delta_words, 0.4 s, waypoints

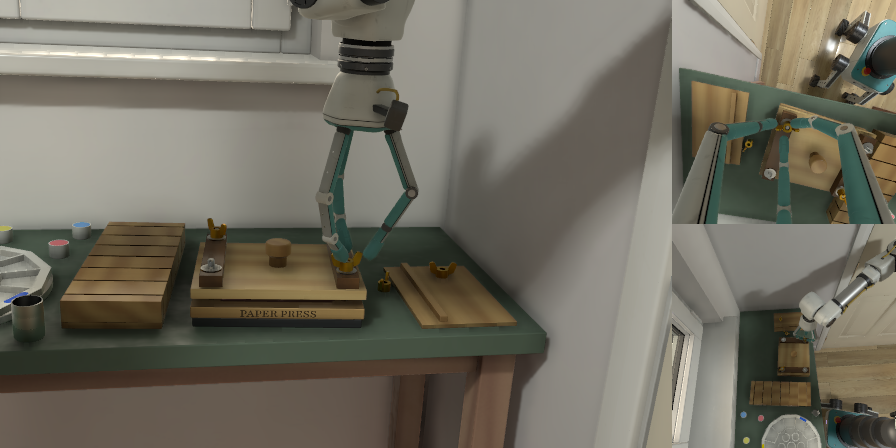R 35 288 823, 0 100 1, -99 -1 13, 23, tips 0 -19 199, 16 9 199, -15 9 199. Base. Camera 380, 2 30 95, 100 -5 0

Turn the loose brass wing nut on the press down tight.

R down 7 near 2 cw 13 close 3t500503500i498499500m502499500 B500500500
